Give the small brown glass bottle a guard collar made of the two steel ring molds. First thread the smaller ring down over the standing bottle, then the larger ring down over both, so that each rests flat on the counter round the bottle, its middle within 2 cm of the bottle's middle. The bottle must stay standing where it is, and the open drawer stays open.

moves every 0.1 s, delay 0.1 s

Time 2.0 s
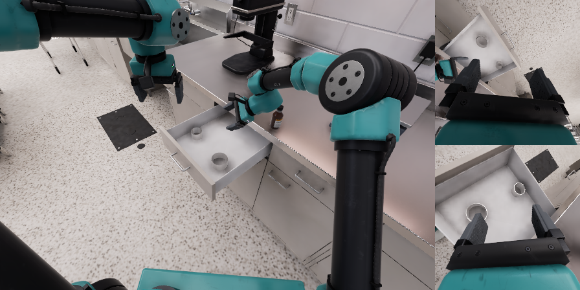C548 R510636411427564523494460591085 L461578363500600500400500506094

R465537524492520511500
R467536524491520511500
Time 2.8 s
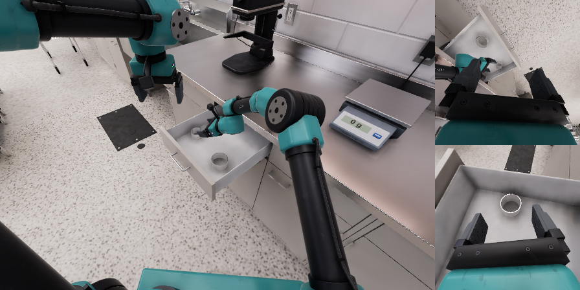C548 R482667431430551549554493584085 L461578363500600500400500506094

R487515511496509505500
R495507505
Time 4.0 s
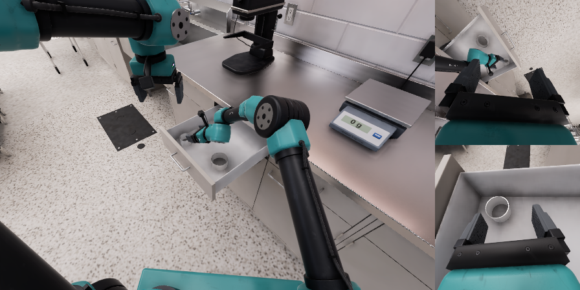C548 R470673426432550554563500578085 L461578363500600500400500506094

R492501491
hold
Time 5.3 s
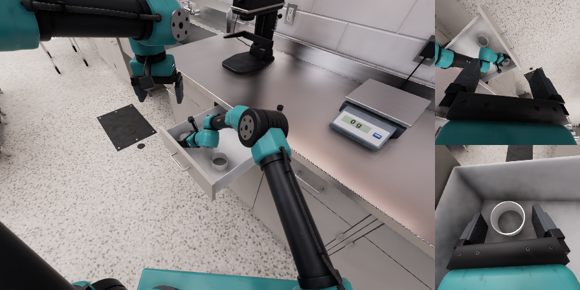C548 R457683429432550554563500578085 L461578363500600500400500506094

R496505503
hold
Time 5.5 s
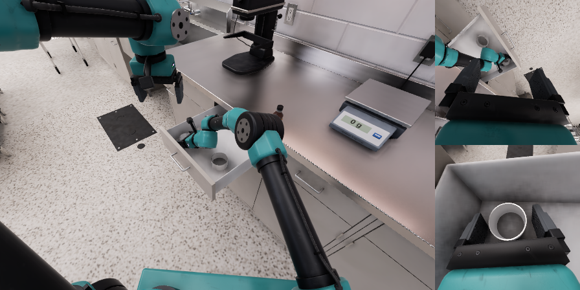C548 R456685430432550554563500578085 L461578363500600500400500506094

hold
R500500500500500500460
R500500500500500500460
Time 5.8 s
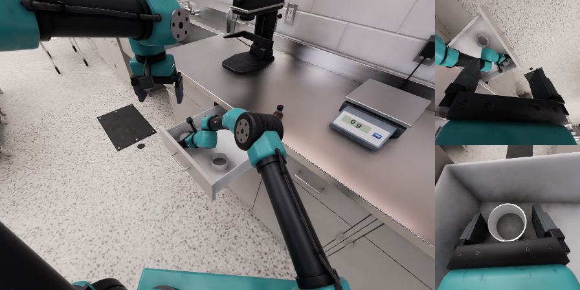C548 R456685430432550554563500578085 L461578363500600500400500506094

R500500500500500500460
R500500500500500500460
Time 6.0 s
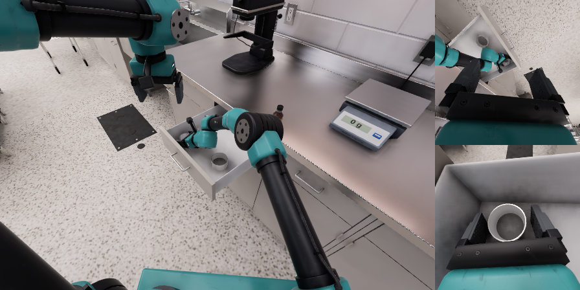C548 R456685430432550554563500578076 L461578363500600500400500506094

R500500500500500500460
R500500500500500500490
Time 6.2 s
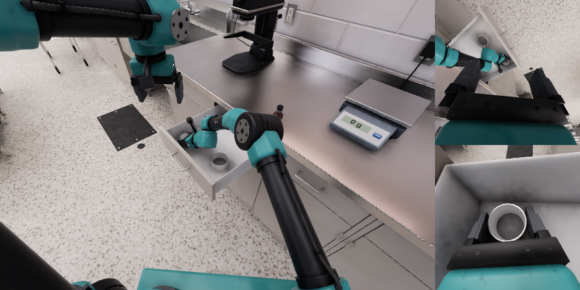C548 R456685430432550554563500578061 L461578363500600500400500506094

R500500500500500500490
R500500500500500500490
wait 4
R506492495
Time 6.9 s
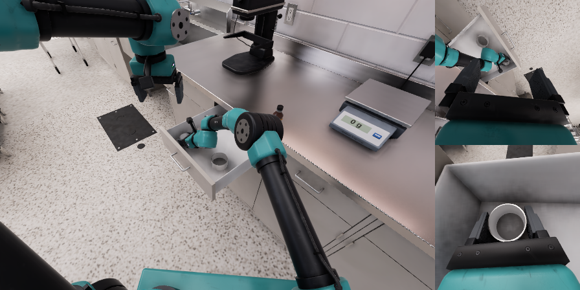C548 R456685430432550554563500578060 L461578363500600500400500506094

R513483489
R521473484
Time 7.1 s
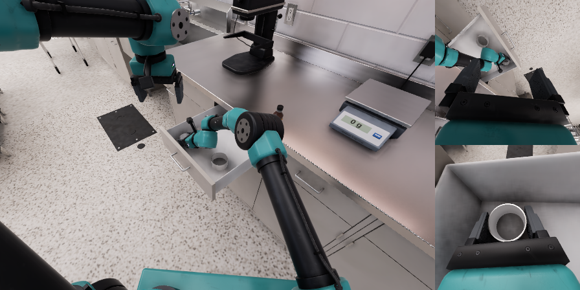C548 R458683429433550555563500578060 L461578363500600500400500506094

R526468480
R530460483
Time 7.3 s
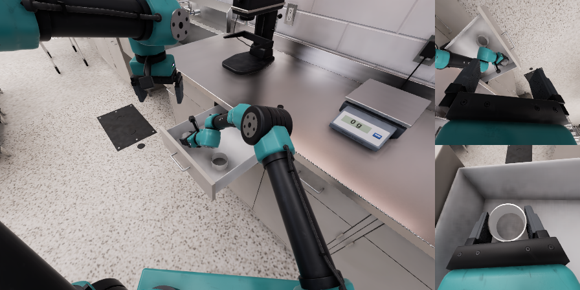C548 R462677425433550555563500578060 L461578363500600500400500506094

R530456488499501500500 L501502501
R532455492 L504511505497497499500
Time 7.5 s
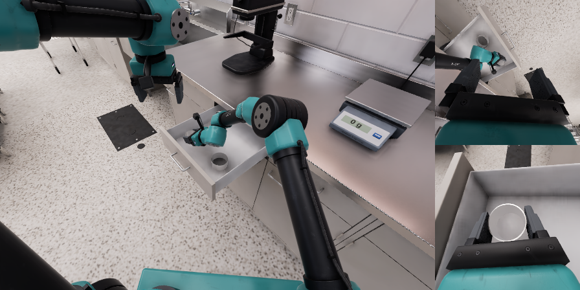C548 R467671422433550555563500578060 L461578363500600500400500506094

R535457493499502500500 L509522510493493497500
R538458495500503500500 L514533515490490495500
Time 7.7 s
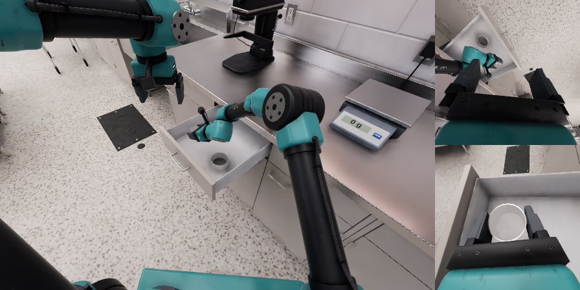C548 R476659420433550555564500577060 L462581364501600497400501503094

R539460495500503499500 L516540517489488494500
R540461496500503499500 L518544519488487494500
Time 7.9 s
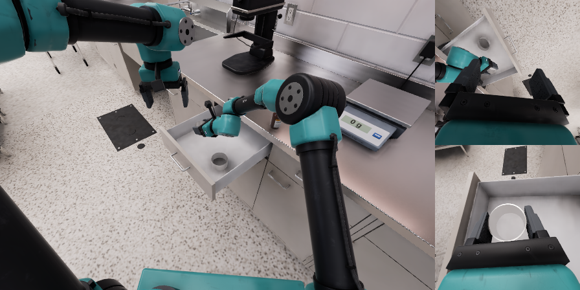C548 R482652419434550557566501575060 L465587367504600491400504497094

R541461497500504500500 L518546519487486494500
R543462497500504500500 L519547521487486493500
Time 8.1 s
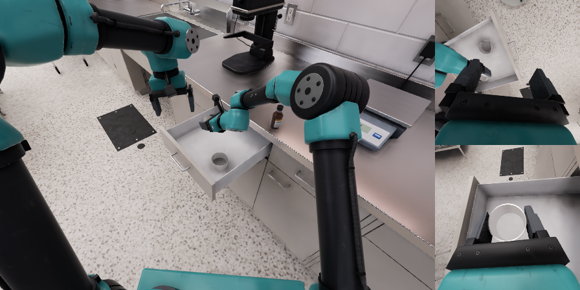C548 R493641418436550559568500574060 L470599372512597481402509484094

R543464496500504500500 L519546520487486493500
R543465496500505500500 L519546520487486493500
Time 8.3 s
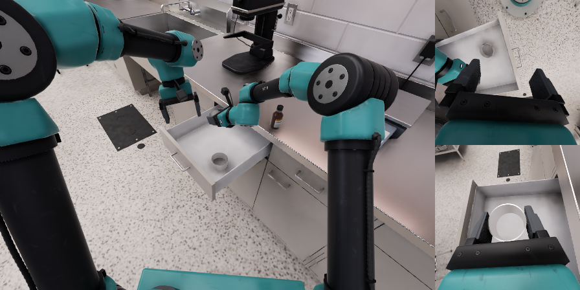C548 R502633417438550561570500571060 L474609376519594473404512473094

R545465497500506500500 L520547520487485493500
R545468497500506500500 L519546519488486494500
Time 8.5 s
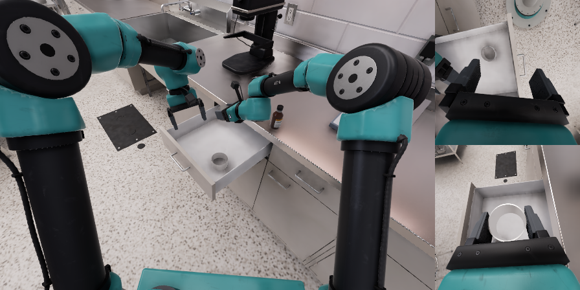C548 R511625416440550563573500569060 L478619381527590466409513461094

R548469497501506500500 L519547518487486494500
R548473497501506500500 L519546517487486493500
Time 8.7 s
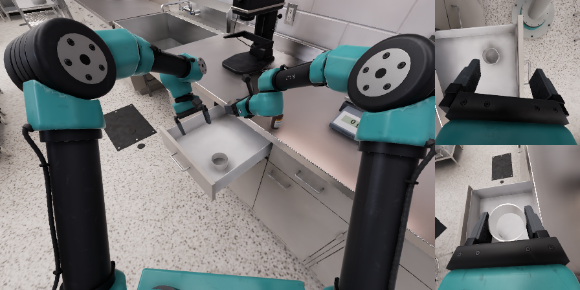C548 R519620416443550565575500566060 L481627384533586462413513453094

R550475497500506500500 L520547517487485493500
R552479497500506500500 L520548516487485493500
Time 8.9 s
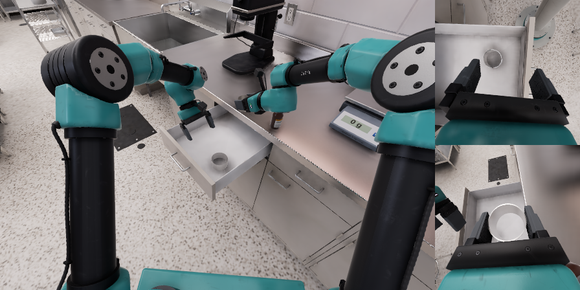C548 R529614415445549568578500563060 L485637387542581458419512443094

R551485496500506500500 L520547513487486493500
R548493497500506500500 L519545510487486493500
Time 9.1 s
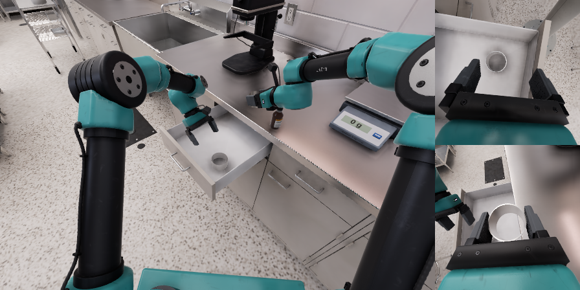C548 R541609414448549570581500559060 L489647391550574455426509433094

R544498497500505499500 L518541507488487494500
R535503497499504499500 L515534505490490495500
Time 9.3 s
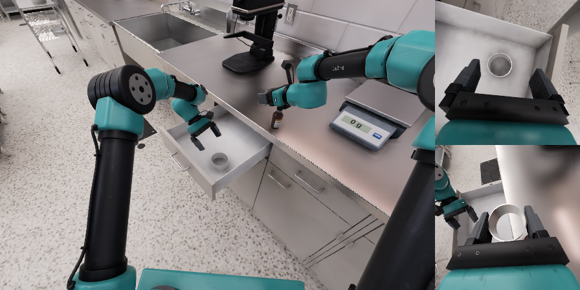C548 R554607413452549573584500555060 L495660393561565454436505423094

R528504498499503500500 L512528502492492496500
R515504499 L506516500496495498500
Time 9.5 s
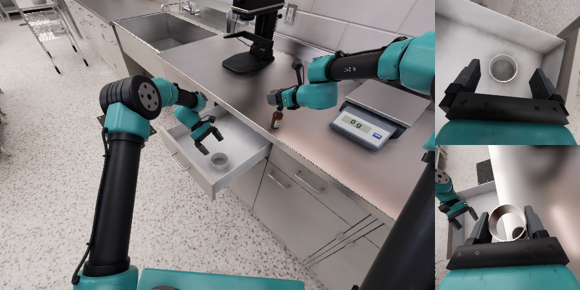C548 R559608413454550574585500553060 L497665394565560454440502420094

L502504500
hold
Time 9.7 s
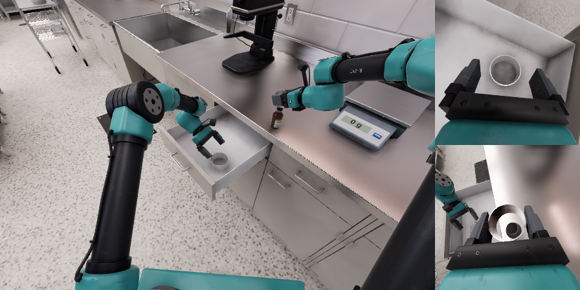C548 R563609412455550574585500552060 L499669394568557454444500417094

R500500500 L500500500500500500500
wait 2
R499508500 L501509498
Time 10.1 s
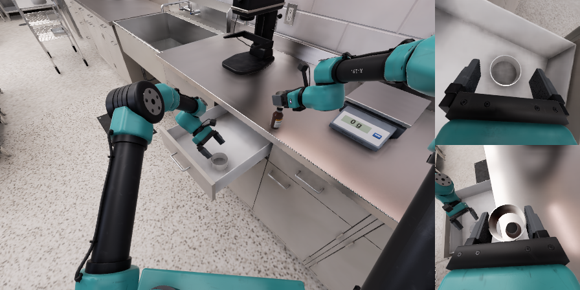C548 R563609412455550574585500552060 L499669394568557454444500417094

R499517500 L503518497
R499523501 L505524496
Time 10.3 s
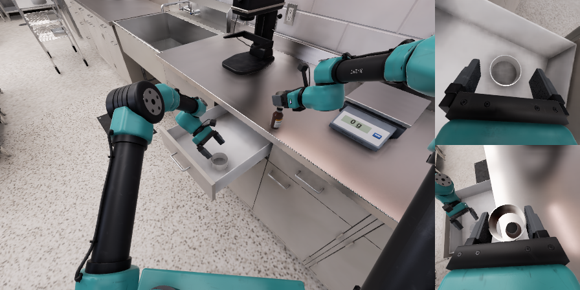C548 R563610412455550574585500552060 L499671394568558454444500417094

R499522500 L506523495
R500524500 L507523495
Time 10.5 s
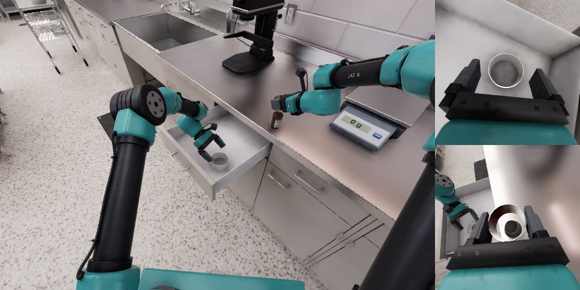C548 R563615413455550574585500552060 L500676393568557454444500417094

R501524500 L507520495
R500524500 L506517496
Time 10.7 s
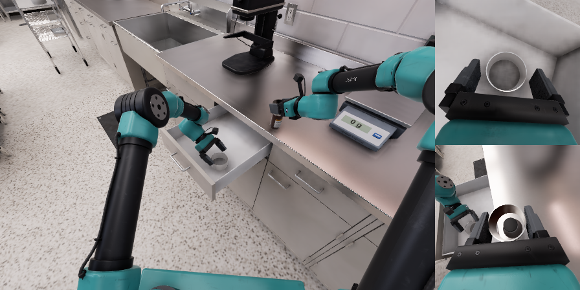C548 R563621412455550574585500552060 L502682392568557454444500417094

R500524500 L504513497
R500524500 L503507498
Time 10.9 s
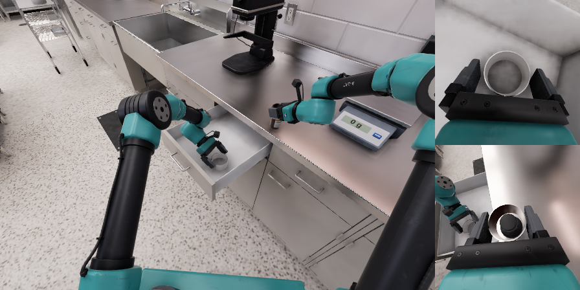C548 R563625413455550574585500552060 L503685391568557454444500417094

R500524500 L501502499500500500460
R500522500 L500500500500500500460
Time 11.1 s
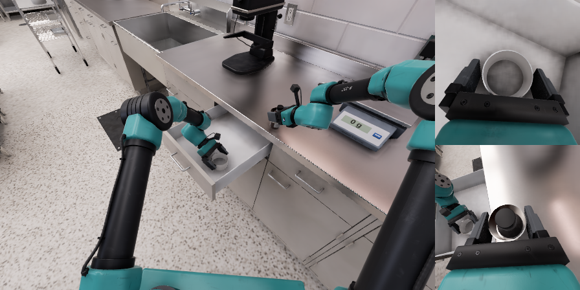C548 R563630413455550574585500552060 L504686390568557454444500417094

R499520500 L500500500500500500460
R500516500 L500500500500500500460
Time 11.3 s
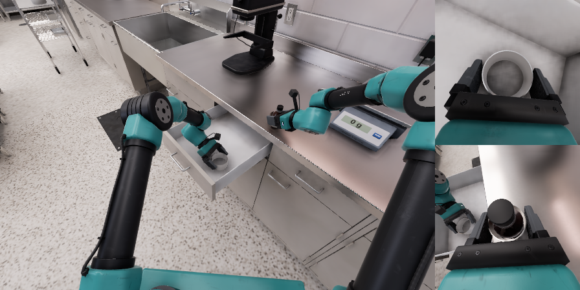C548 R563636413455550574585500552060 L504686390568557454444500417081

R501511500 L500500500500500500490
R501505500 L500500500500500500490
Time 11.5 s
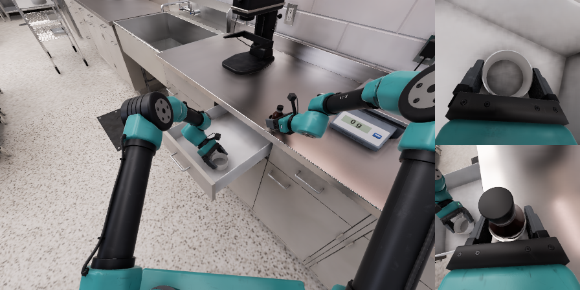C548 R563639413455550574585500552060 L504686390568557454444500417080

R500503499 L500500500500500500490
hold
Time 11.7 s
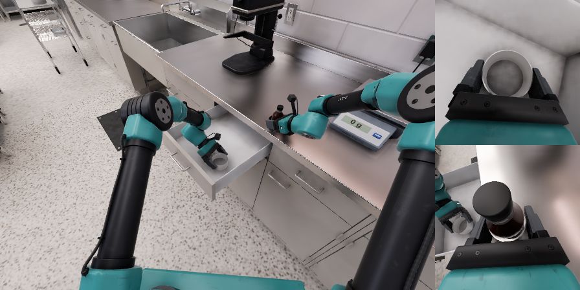C548 R563640413455550574585500552060 L504686390568557454444500417080

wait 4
R500503500500501500525
hold
R500502500500500500500
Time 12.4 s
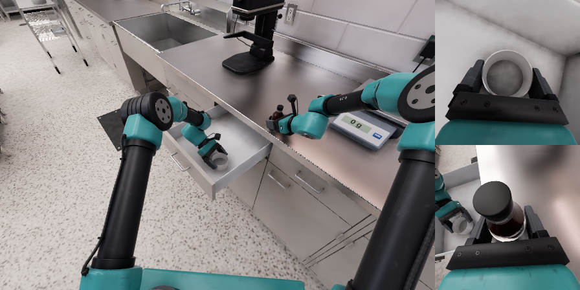C548 R563640413455550574586500552062 L504686390568557454444500417080

hold
hold
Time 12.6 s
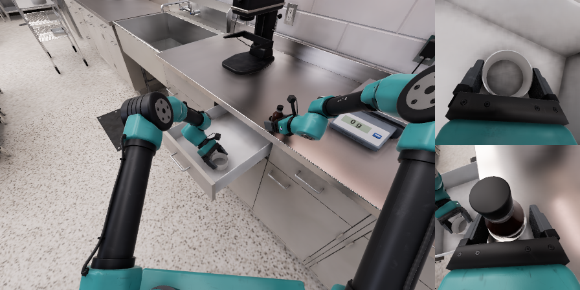C548 R563641412455550574586500552080 L504686390568557454444500417080

hold
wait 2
R504494493 L496490503
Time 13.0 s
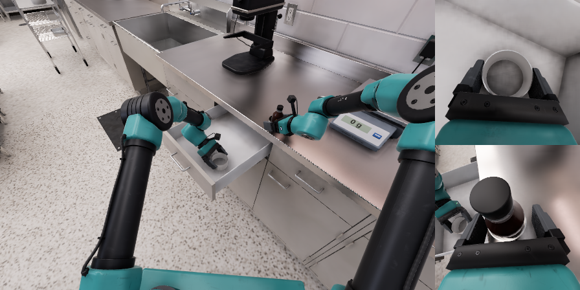C548 R563641412455550574586500552085 L504686390568557454444500417080

R508487485 L492480505
R513480478 L489469508
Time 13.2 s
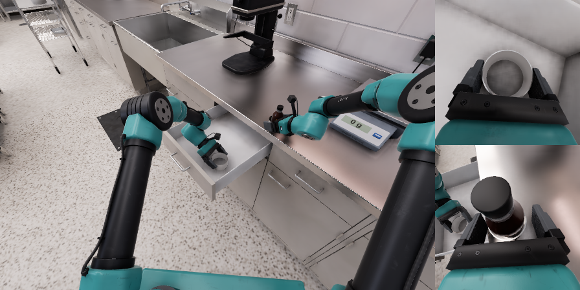C548 R564640411455550574586500552085 L503685391568557454444500417080

R517477474 L488462509
R522476473 L494456509500498500500
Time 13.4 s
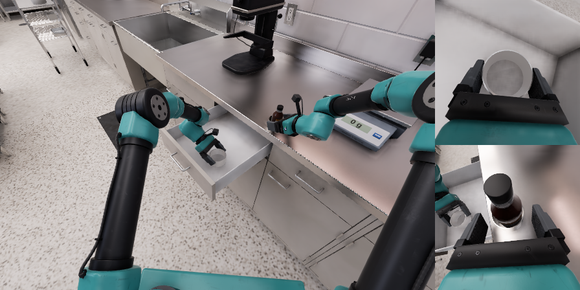C548 R566635407455550574586500552085 L501679392568557454444500417080

R528479473 L503452508500496500500
R532482476 L513452507500496500500
